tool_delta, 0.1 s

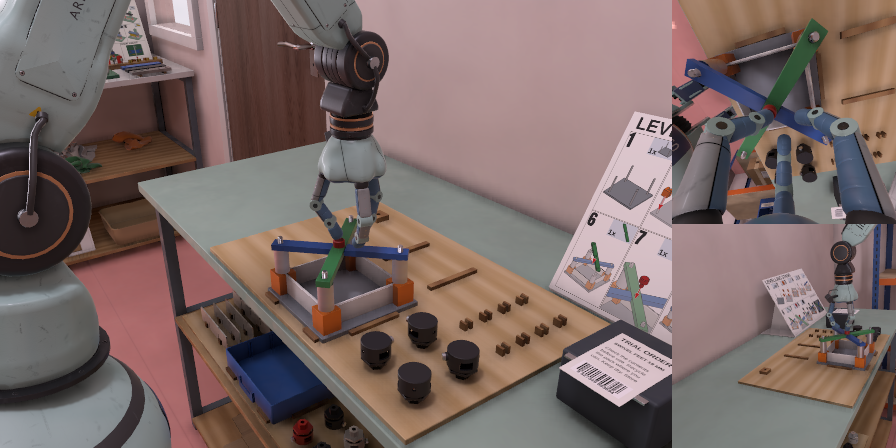R 12 390 806, -1 100 1, 98 1 -21, 29, tips 0 -22 146, 20 11 147, -20 12 147. Base. Camera 517, -1 42 91, 100 3 0

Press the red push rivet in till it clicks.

R500500505500500500499t500500500i499500500m500500500 B500500500
